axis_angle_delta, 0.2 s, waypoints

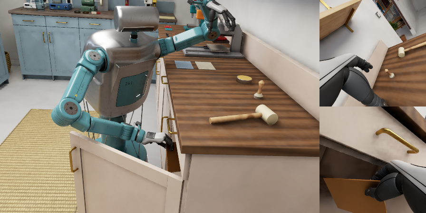R 557 -106 240, 40 56 -72, 80 17 58, 0, tips 17 41 124, 22 54 125, 6 53 125. L 539 220 745, 26 0 -97, -97 0 -26, 96, tips 15 12 123, 21 -106 124, 4 -106 125. Camera 1200 -938 965, -59 68 -44, 73 68 6

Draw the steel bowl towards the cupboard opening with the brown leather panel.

right position: 3.2 2.5 -3.1; rotation: -0.85 -0.09 -0.51 5.8; thumb: 0.1 3.1 -1.5; index: -0.3 -2.2 -1.1; middle: -0.1 -1.3 -0.7
left position: 0.0 0.0 0.0
